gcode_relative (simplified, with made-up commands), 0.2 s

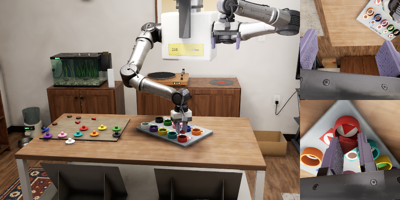R 448 77 78, 0 0 -100, 59 -81 0, 25. L 448 281 502, 0 0 -100, 0 -100 0, 94. Base. Camera 1875 496 705, -88 -36 -30, -37 93 -3

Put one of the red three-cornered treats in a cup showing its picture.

T1 G91 G1 X-0.1 Y2.0 Z-8.7 A0.0 B0.0 C0.0 S21.4
